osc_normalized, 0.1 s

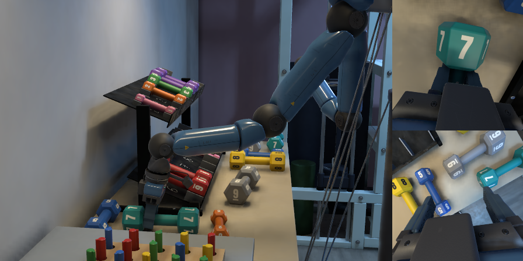R 368 -402 213, 47 -10 -88, -20 -98 0, 94. L 572 520 30, 17 4 -99, 22 -98 0, 31. Base. Camera 14 1806 587, 30 -93 -21, -95 -31 0

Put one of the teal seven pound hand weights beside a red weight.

[0.000, 0.000, 0.000, 0.000, 0.000, 0.000, -1.00, 0.001, -0.001, 0.030, 0.000, 0.000, 0.000, 0.55, 0.000, 0.000, 0.000]
